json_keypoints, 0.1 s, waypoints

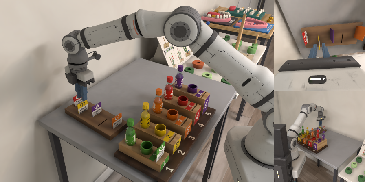R 729 -168 879, 0 0 -100, -82 57 0, 18. Base. Camera 471 610 1417, 5 -84 -54, -100 -6 1
{"arm": {"points": [728.9, -168.7, 999.4, 745.0, -179.3, 879.4, 713.7, -157.7, 879.4]}, "base": [0.0, 0.0, 0.000]}

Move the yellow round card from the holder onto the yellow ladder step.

{"arm": {"points": [730.7, -167.6, 992.7, 747.3, -178.4, 872.9, 715.6, -157.2, 872.6]}}
